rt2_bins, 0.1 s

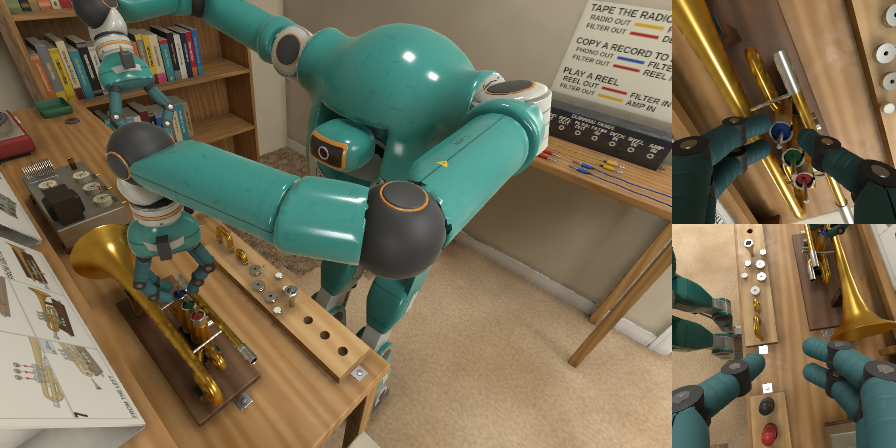R 366 -290 1071, 5 56 -82, 100 -10 0, 30, tips 0 -24 146, 12 23 147, -12 23 147. L 481 -19 951, 2 -4 -100, -89 45 -4, 21, tips 0 19 146, 12 -18 147, -12 -18 146. Base. Camera 599 397 1397, -58 -51 -63, -69 72 6

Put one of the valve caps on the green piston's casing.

0 127 132 126 125 128 129 195 128 128 128 128 128 128 128 128 128 128 128 132 128 128 128 212 128 128 128 128 128 128 128 128 128 128 128 128
